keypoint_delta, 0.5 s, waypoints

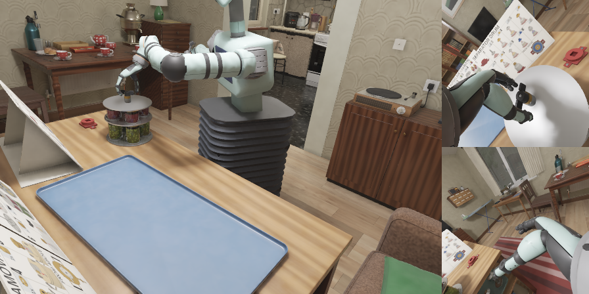R -263 384 1736, -46 29 -84, -85 11 51, 81, tips 13 -10 103, 18 89 104, 3 90 105. L -348 400 1227, 0 100 0, 74 0 67, 60, tips 13 -3 105, 18 -75 106, 3 -76 105. Base. Camera 607, 4 45 89, 100 -8 0

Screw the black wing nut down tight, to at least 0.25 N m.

R500500500500500500500500500 L497502499498499491505500507t500493500i500505500m500507500 B500500500
